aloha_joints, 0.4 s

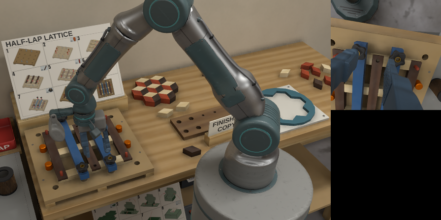R joints -53 33 112 -1 35 61, 338 402 151, 0 -1 -100, 13 99 0, 48. Torso joints 298. Base. Camera -655 604 1077, 72 -34 -60, -41 -91 2
[-0.921, 0.574, 1.949, -0.013, 0.616, 1.058, 0.54, 0.298, 0.000, 0.000, 0.000]

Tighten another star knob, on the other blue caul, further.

[-0.974, 0.626, 1.878, 0.001, 0.635, 0.509, 0.54, 0.298, 0.000, 0.000, 0.000]
